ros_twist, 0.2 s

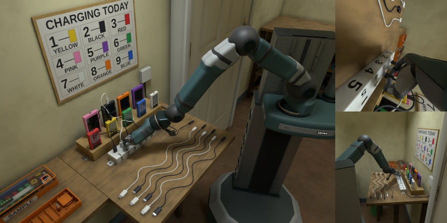R 298 -662 55, -29 -80 -52, 95 -32 -4, 4, tips 18 33 107, 18 58 109, 7 45 64. Base. Camera 1011 -327 749, -79 -18 -59, -22 98 0

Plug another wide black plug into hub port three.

twist: {linear: {x: -0.003, y: 0.005, z: -0.032}, angular: {x: 0.00, y: 0.00, z: 0.00}}
gripper: {position: 0.000}
thumb: {thumb_x: 0.000, thumb_y: 0.005, thumb_z: -0.005}
index: {index_x: 0.005, index_y: -0.005, index_z: 0.000}
middle: {middle_x: 0.000, middle_y: 0.000, middle_z: -0.007}
cmd_vel: {linear: {x: 0.000, y: 0.000}, angular: {z: 0.00}}
